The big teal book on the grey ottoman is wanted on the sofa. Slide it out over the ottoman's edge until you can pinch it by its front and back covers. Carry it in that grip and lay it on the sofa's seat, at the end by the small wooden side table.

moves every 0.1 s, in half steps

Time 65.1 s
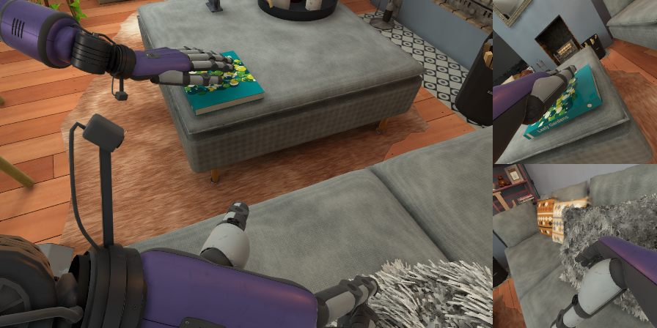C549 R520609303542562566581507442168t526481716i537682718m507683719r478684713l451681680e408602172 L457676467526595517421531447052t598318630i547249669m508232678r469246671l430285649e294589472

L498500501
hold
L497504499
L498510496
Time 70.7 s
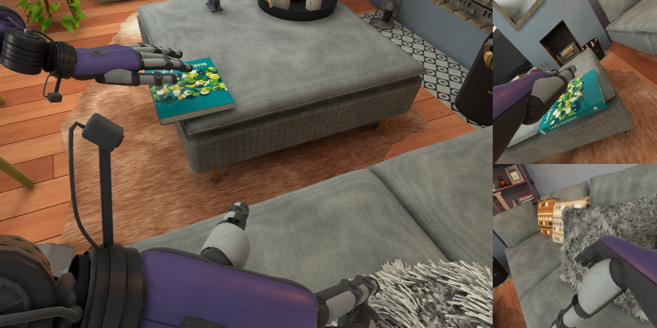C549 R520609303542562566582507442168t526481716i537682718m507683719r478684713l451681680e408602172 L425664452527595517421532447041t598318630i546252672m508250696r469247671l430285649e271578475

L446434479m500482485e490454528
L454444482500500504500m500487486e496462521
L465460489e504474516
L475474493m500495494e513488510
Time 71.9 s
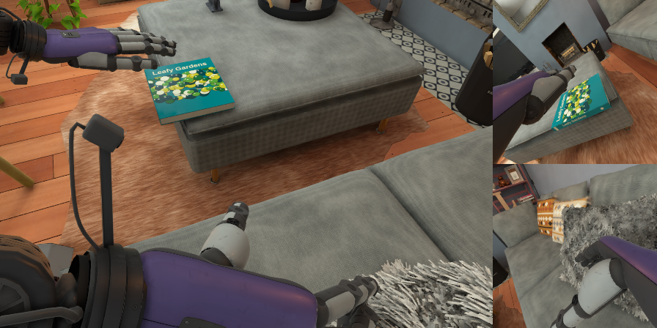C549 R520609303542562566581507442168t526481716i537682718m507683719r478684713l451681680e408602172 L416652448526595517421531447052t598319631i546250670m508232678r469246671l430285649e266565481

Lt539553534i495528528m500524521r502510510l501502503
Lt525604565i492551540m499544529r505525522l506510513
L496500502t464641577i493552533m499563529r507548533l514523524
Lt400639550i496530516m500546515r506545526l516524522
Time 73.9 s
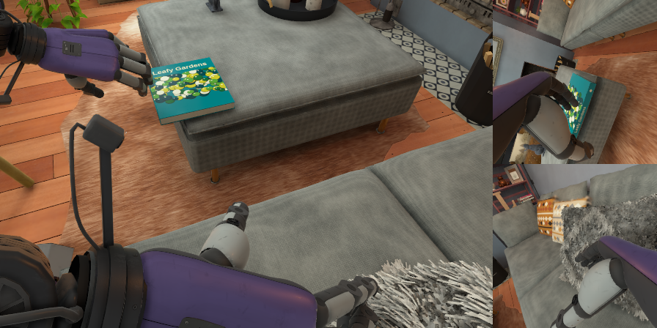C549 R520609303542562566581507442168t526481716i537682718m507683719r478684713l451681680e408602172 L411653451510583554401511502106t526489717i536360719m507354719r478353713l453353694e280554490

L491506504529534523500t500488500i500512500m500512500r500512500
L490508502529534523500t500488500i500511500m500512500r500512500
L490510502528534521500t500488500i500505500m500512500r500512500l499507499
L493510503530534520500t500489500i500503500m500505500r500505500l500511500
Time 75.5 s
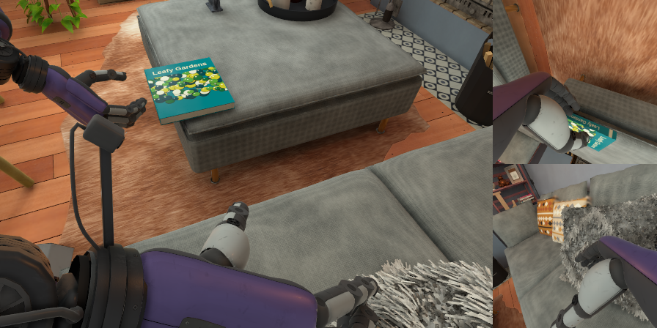C549 R520609303542562566581507442168t526481716i537682718m507683719r478684713l451681680e408602172 L411661459558524578465421551065t526463718i537372719m507372719r478371713l452368691e290552492

L500516515529536518500
L502516516529536518500
L503514518531536517500
L505514517531536517500
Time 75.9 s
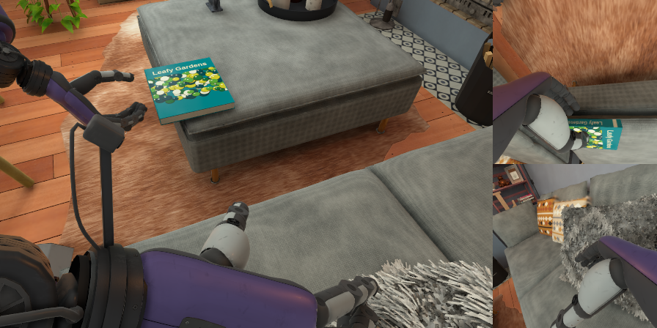C549 R520609303542562566581507442168t526481716i537682718m507683719r478684713l451681680e408602172 L413664461576515563489407535065t526463718i537372719m507372719r478371713l452368691e290549494

L508516518531536517500
L508516518529536518500
L508514518528534516500
L510510518526530515500
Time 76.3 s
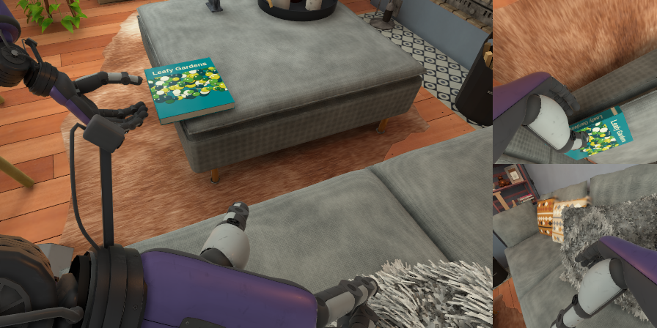C549 R520609303542562566581507442168t526481716i537682718m507683719r478684713l451681680e408602172 L416667464589512543507401513065t526463718i537372719m507372719r478371713l452368691e291546495

L507508512518522512500
L503504507509514507500
hold
L499500503
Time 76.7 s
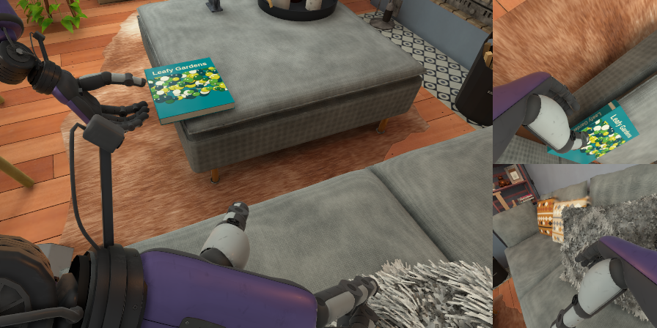C549 R520609303542562566582507442168t526481716i537682718m507683719r478684713l451681680e408602172 L417668465593513535512401505065t526463718i537372719m507372719r478371713l452368691e292543495

hold
hold
hold
hold
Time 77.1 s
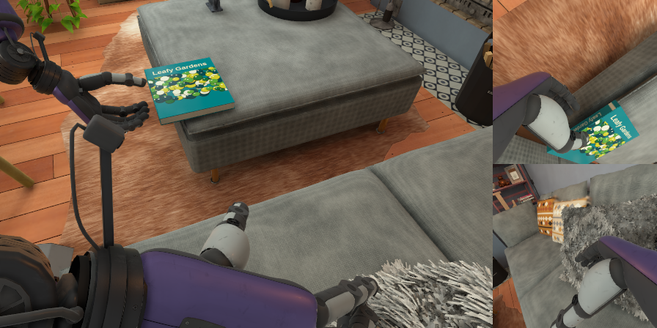C549 R520609303542562566581507442168t526481716i537682718m507683719r478684713l451681680e408602172 L417668465592514536513401505065t526463718i537372719m507372719r478371713l452368691e292544495

L498496501
hold
hold
hold
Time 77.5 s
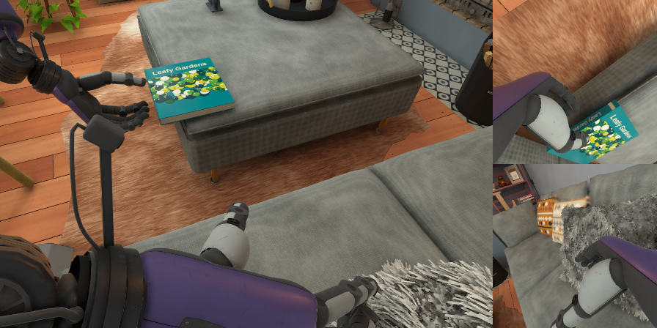C549 R520609303542562566581507442168t526481716i537682718m507683719r478684713l451681680e408602172 L417668465592514536513401505065t526463718i537372719m507372719r478371713l452368691e292543495

L510498504t500494500i500505500m500505500r500505500l500505500
L525498509
L541498515t500495500i500505500m500505500r500505500l500505500
L551498518t500496500i500504500m500505500r500505500l500505500
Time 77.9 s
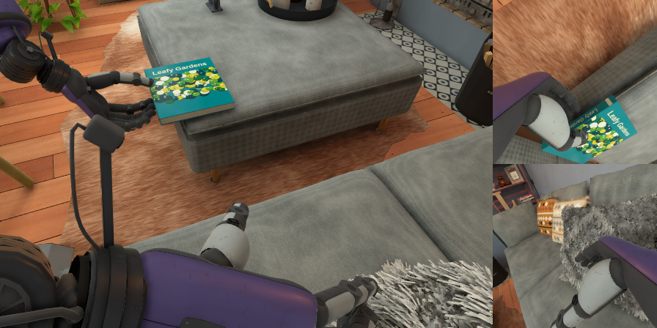C549 R520609303542562566581507442168t526481716i537682718m507683719r478684713l451681680e408602172 L424668467592513536512401505053t526457718i537378719m507378719r478377713l452374691e293545495

L553498519t500496500i500504500m500505500r500505500l500505500
L549498519t500495500i500504500m500505500r500505500l500505500
L537498515t500495500i500504500m500505500r500505500l500505500
L528498510t500495500i500504500m500505500r500505500l500505500
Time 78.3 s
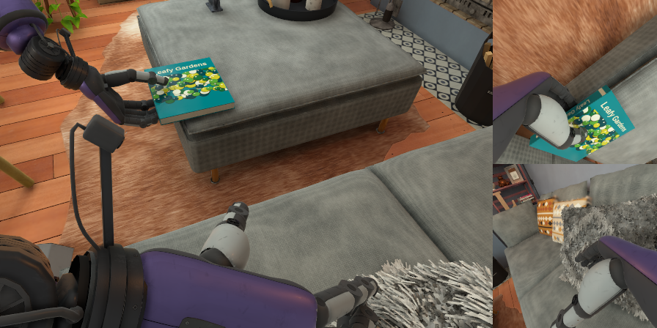C549 R520609303542562566581507442168t526481716i537682718m507683719r478684713l451681680e408602172 L434668471592513536512401505041t527451718i536384719m507385719r478384713l451380691e296549494

L516498506t500495500i500504500m500505500r500505500l500505500
L508498503t500495500i500505500m500505500r500505500l500506500
L501498502t499495500i500505500m500505500r500505500l501506500
Lt499495500i500505500m500505500r500505500l501506500
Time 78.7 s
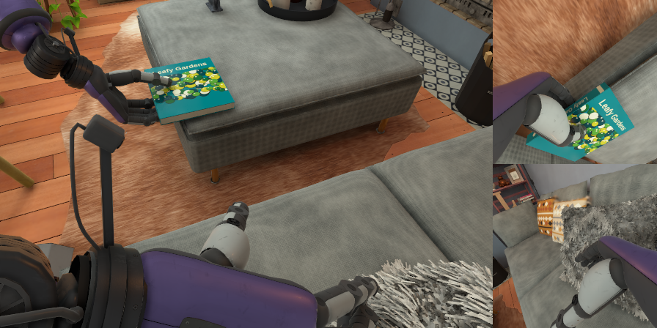C549 R520609303542562566581507442168t526481716i537682718m507683719r478684713l451681680e408602172 L436668472592514536513401505028t526445718i536390719m507392719r478391713l452388691e297550494

Lt500495500i500505500m500505500r500505500l500506500
Lt500495500i500505500m500499500r500501500l500505500
Lt500500499i500505500m500499500r500499500l500499500
L498496501500500500500t501494498i500502499m500503499r500502499l500502499
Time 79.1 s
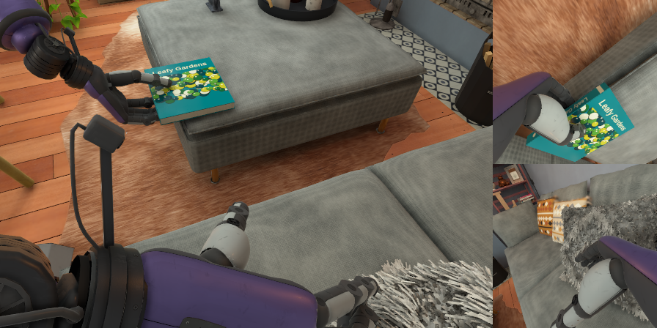C549 R520609303542562566581507442168t526481716i537682718m507683719r478684713l451681680e408602172 L436668472592514536513401505024t526443718i537394720m507392719r478392713l452390692e297550494

Lt502483495i500507497m500506498
Lt503473491i499513495m500508497r500504499
Lt503470490i499515495m500509497l501502500
L497498499r500504499
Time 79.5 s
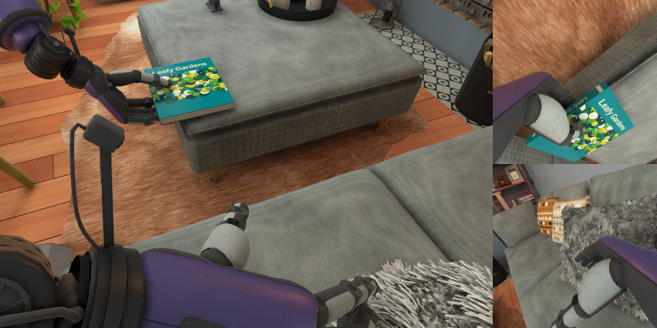C549 R520609303542562566581507442168t526481716i537682718m507683719r478684713l451681680e408602172 L436668472592514536513401504020t526440717i536394719m507394719r478393713l451391691e297550494

Lt503472491
Lm501508497l501503499
Lr501504499
hold
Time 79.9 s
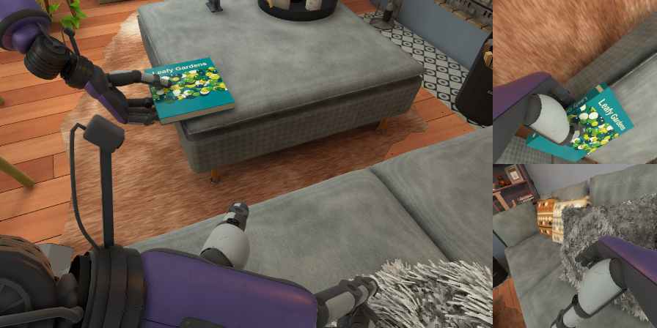C549 R520609303542562566581507442168t526481716i537682718m507683719r478684713l451681680e408602172 L436668472592513536513401504020t526441717i536394719m507394719r478393713l452392691e297550494

L497494499
L496486500498500496500
L493470499500500494500
L490454498501500491500
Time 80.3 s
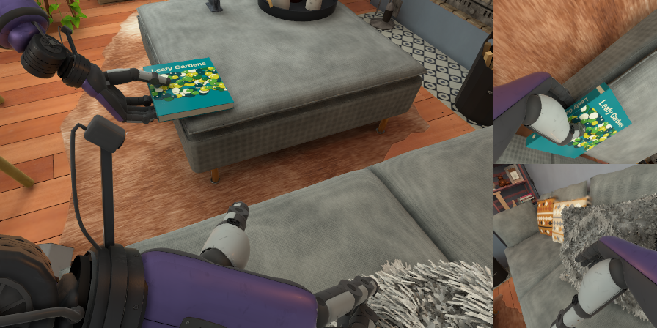C549 R520609303542562566582507442168t526481716i537682718m507683719r478684713l451681680e408602172 L435665471593511535511401503020t527441718i536394719m507394719r478394713l452393691e296549494

L492440497504500488500t502472491l500501500
L492438497505498485500
L495444498505498485500
L495460498504500488500
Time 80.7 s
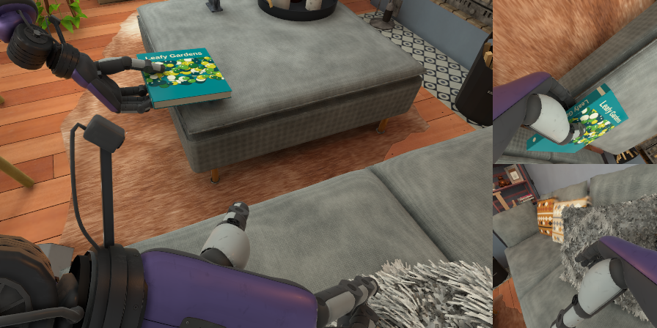C549 R520609303542562566582507442168t526481716i537682718m507683719r478684713l451681680e408602172 L434653471593505536505400502020t527441718i536395718m507395718r478395712l452394691e294542496

L498476501
L500488500
hold
hold
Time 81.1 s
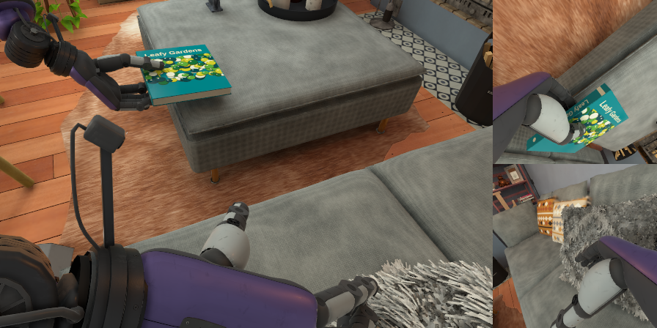C549 R520609303542562566581507442168t526481716i537682718m507683719r478684713l451681680e408602172 L434651471593504536504400501020t527441718i536395718m507395718r478395712l452393691e294540496

hold
L499494492502502495500
L496492480502506495500
L493488462500510496500
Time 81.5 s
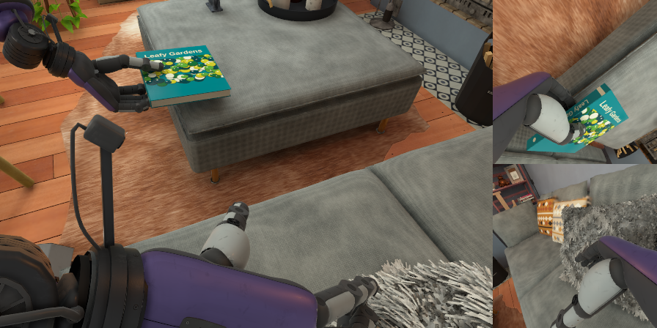C549 R520609303542562566581507442168t526481716i537682718m507683719r478684713l451681680e408602172 L433651468594503533503400501020t527441718i536395718m507395718r478395712l452393691e294540496

L491484447500516496500t501470489i500513496
L490482428502520495500
L487482417502524495500
L487482406500528496500
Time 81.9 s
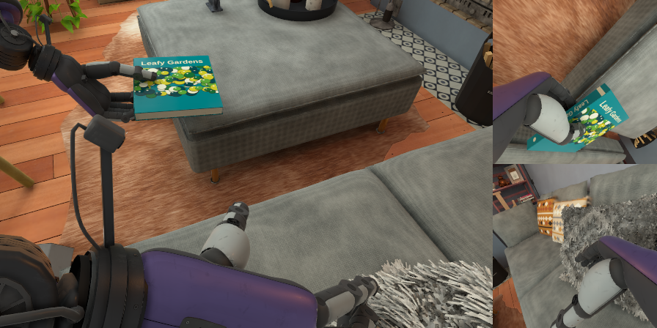C549 R520609303542562566581507442168t526481716i537682718m507683719r478684713l451681680e408602172 L431648450598503518503400501020t527441718i537395718m507395718r478395712l452393691e293539497

L488480403500530496500
L490480402500530496500
L492482402500530496500e510514498
L494482401500530496500e512518497
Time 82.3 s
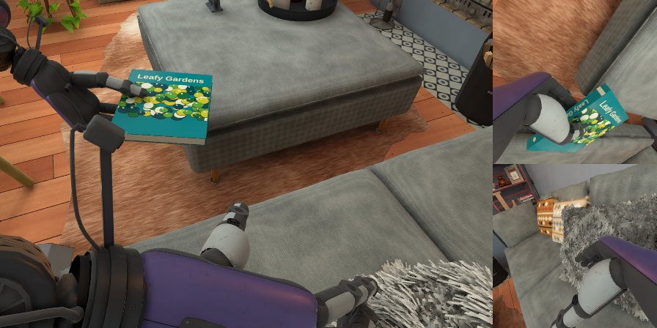C549 R520609303542562566581507442168t526481716i537682718m507683719r478684713l451681680e408602172 L430645428600504496504400499020t527441718i537395718m507395718r478395712l452393691e293538497

L495482400500532496500
L494486401498532496500
L495486400498532496500
L499486399500532496500
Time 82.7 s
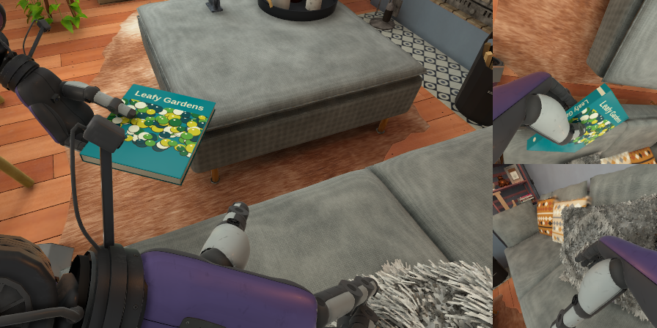C549 R520609303542562566581507442168t526481716i537682718m507683719r478684713l451681680e408602172 L429643405596504473503400498020t527441718i537395718m507395718r478395712l452393691e295540496

L499488399498532496500
L501492398497532497500
L504492401498532496500
L505496398498532496500
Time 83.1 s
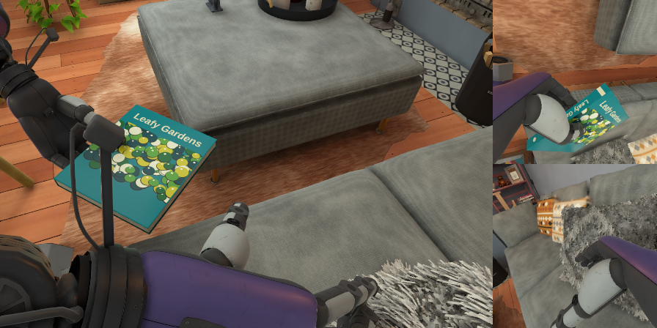C549 R520609303542562566581507442168t526481716i537682718m507683719r478684713l451681680e408602172 L429643382587504452503400497020t527441718i537395718m507395718r478395712l452393691e299547495

L508498399497532499500
L509500401497532499500
L511502407499530498500
L511504411499528498500
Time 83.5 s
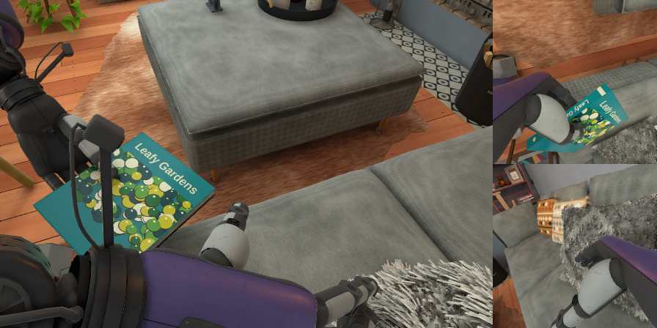C549 R520609303542562566581507442168t526481716i537682718m507683719r478684713l451681680e408602172 L430644360575504434502400496020t527441718i537395718m507395718r478395712l452393691e310554492

L512504413497528499500
L512510419498526501500e587522479
L512518430502522504500e590518476
L510526446504516505500
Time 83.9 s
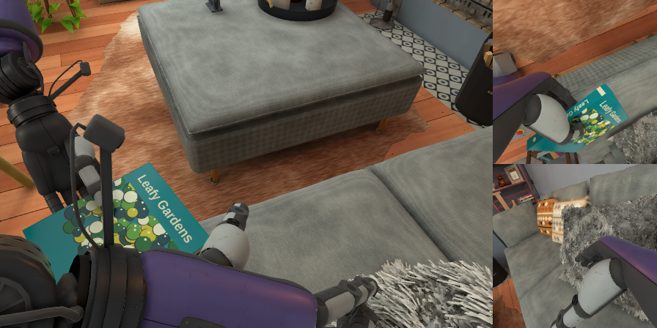C549 R520609303542562566581507442168t526481716i537682718m507683719r478684713l451681680e408602172 L432649343562506422503400494020t527441718i537395718m507395718r478395712l452393691e326559488

L511534463506508504500
L509538479507502506500
L504536488508500508500
L503528492509500507500
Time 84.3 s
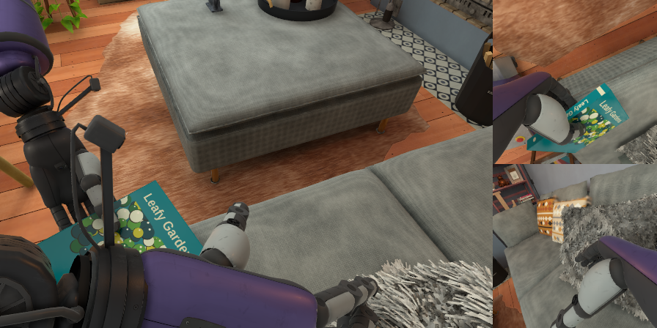C549 R520609303542562566581507442168t526481716i537682718m507683719r478684713l451681680e408602172 L434658339560515421508401487020t527441718i537395718m507395719r478395713l452393691e336563484

L500524496508500508500
L500518496507500506500
L498516496505500507500t500472490r500505498
L497512497504500505500
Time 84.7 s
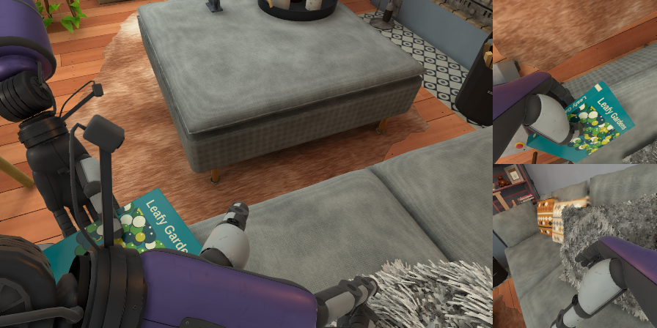C549 R520609303542562566581507442168t526481716i537682718m507683719r478684713l451681680e408602172 L434662339560521422511402482020t527439717i537393719m507393720r478393713l452391691e340564482

hold
hold
L497500499
hold
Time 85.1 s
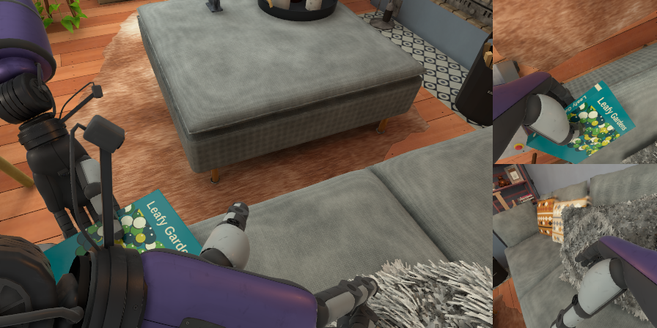C549 R520609303542562566581507442168t526481716i537682718m507683719r478684713l451681680e408602172 L434663339560521422510402482020t527439717i537393719m507393720r478393713l452390691e340565482

L497502499500502506500t500487496i499508498m500505498r500503499l500502500
Lt501500500i500500501m500501500r500501500l500501500
L496502502500500506500t500501500i500499500m500499500r500499500l500499500
L494500502t500502500i500498499m500497499r500498499l500498500
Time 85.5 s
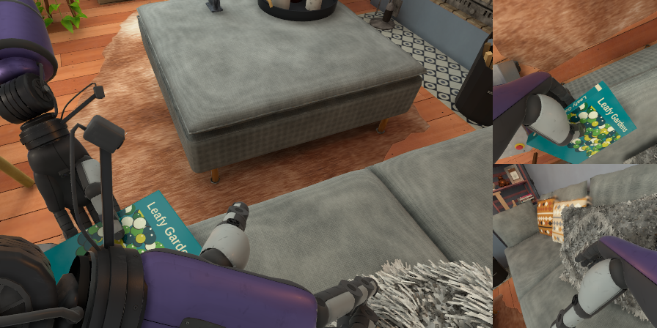C549 R520609303542562566581507442168t526481716i537682718m507683719r478684713l451681680e408602172 L434663339559521422512402482024t527441717i537391720m507392720r478391714l452388692e341564482

L494500502t500503500i500496499m500496500r500496499l500497499
L493502505t500509500i500492499m500492499r501494499l499492499
L488502512t500517500i500484500m500489499r501493499l500487499
L481500517503500503500t500521500i500482500m500478499r501482499l500479500
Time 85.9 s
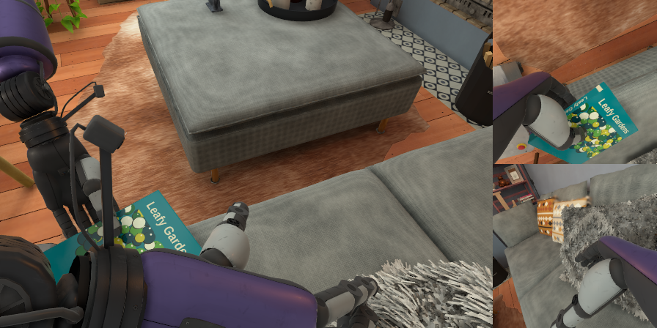C549 R520609303542562566581507442168t526481716i537682718m507683719r478684713l451681680e408602172 L432664341559523423514403482050t526455717i537377719m507381719r479382712l452375691e340563482

L474496526506500504500i500489501m500481500r500484500l500486500
L463494537507500506500i500496500m500492500l500494500
L457492544508502508500m500501501
L459488541509502507500
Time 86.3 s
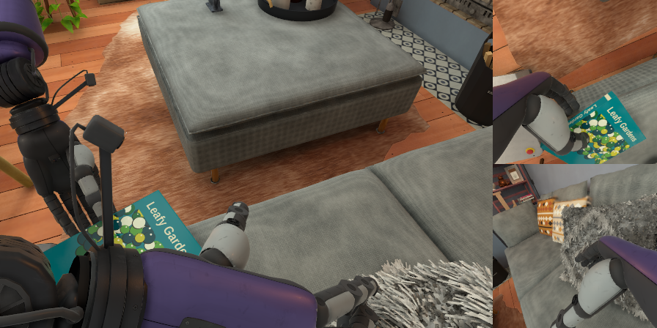C549 R520609303542562566582507442168t526481716i537682718m507683719r478684713l451681680e408602172 L424663349557530424518405476071t526466717i537370719m507369719r479369712l452365691e336557487

L470476527512500508500
L487456510515500509500m500501500
L503448492515500511500
L516454476513500510500
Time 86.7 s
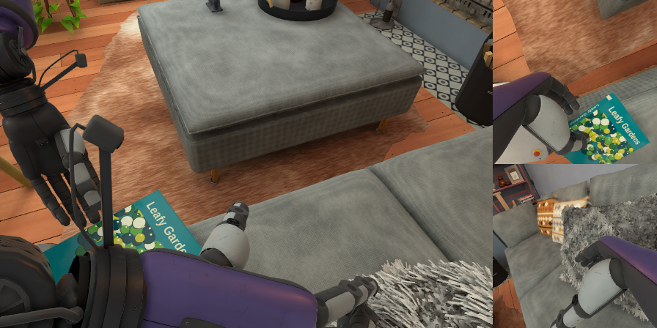C549 R520609303542562566581507442168t526481716i537682718m507683719r478684713l451681680e408602172 L422655351555543428526410465070t526466717i537369719m507370719r479368713l452365691e339550488

L527468465509500507500
L534484456
L535494453500500500500
L538496450499500498500
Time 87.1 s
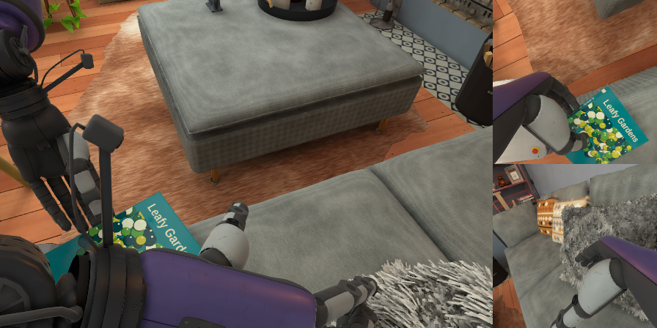C549 R520609303542562566581507442168t526481716i537682718m507683719r478684713l451681680e408602172 L427653344552549430530413461071t526466717i537369719m507368718r479368713l452365691e352552483

L545498440498500496500
L545498440498500496500
L542496444i500501500m500503501
L542496446497498497500m500504501
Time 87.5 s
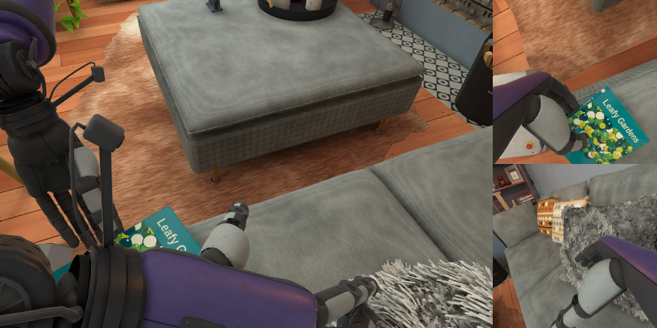C549 R520609303542562566581507442168t526481716i537682718m507683719r478684713l451681680e408602172 L435653334551551431531414459072t526466717i537369719m507366720r479368713l452365691e365556474

L539496449497498497500m500505500
L533496458m501506500
L520494475498500496500m501506500
L504492494m500507499
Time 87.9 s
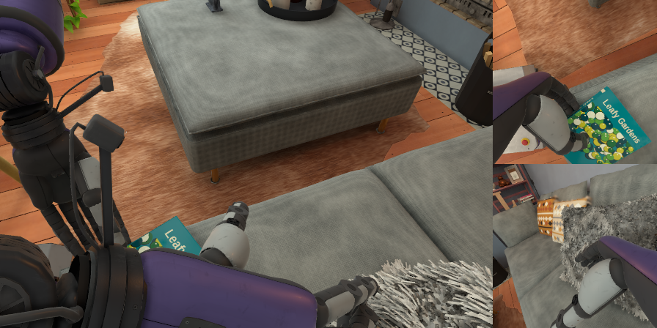C549 R520609303542562566581507442168t526481716i537682718m507683719r478684713l451681680e408602172 L440653328551552432531415458071t526466717i537370719m507367720r479368713l452365691e373558468

L490488513m500506499
L474480530497498497500m500505499
L465468545500498500500m500499500
L461454547m500497500
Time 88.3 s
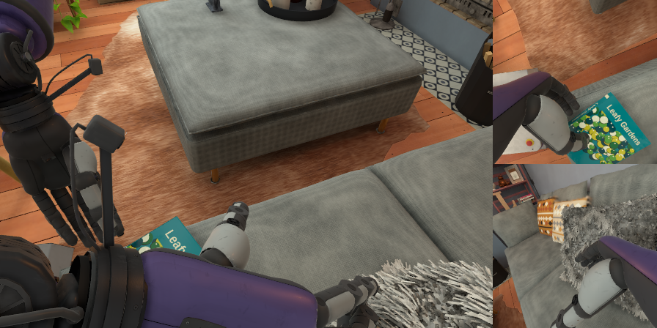C549 R520609303542562566582507443168t526481716i537682718m507683719r478684713l451681680e408602172 L434647336552552432531414459069t526466717i537370719m507372719r479368713l452365691e367554474

L462440544503500501500m500497500
L463430541m500498500
L470428536503500501500
L474436532
